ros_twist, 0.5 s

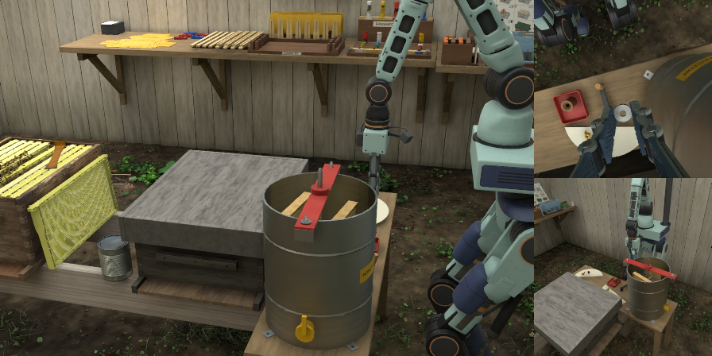R 349 73 298, 0 0 -100, 1 100 0, 22. Base. Camera 232 1605 1000, 24 -88 -40, -97 -25 -2

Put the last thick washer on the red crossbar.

twist: {linear: {x: 0.035, y: 0.007, z: 0.229}, angular: {x: 0.00, y: 0.00, z: 0.00}}
gripper: {position: 0.000}
cmd_vel: {linear: {x: 0.000, y: 0.000}, angular: {z: 0.000}}
